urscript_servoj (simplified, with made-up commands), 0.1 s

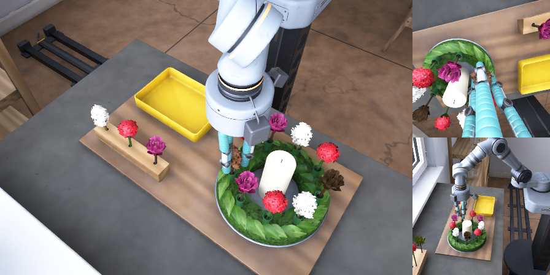R joints -19 -12 35 94 -14 61 -16, 546 257 125, -2 2 -100, 48 -88 -2, 27. Torso joints 746. Camera 868 420 681, -48 -34 -81, -59 81 1
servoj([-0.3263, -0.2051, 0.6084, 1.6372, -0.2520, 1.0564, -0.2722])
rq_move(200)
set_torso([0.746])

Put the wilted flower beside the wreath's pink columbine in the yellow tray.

servoj([-0.3117, -0.2030, 0.5532, 1.6029, -0.2534, 1.1530, -0.3248])
rq_move(208)
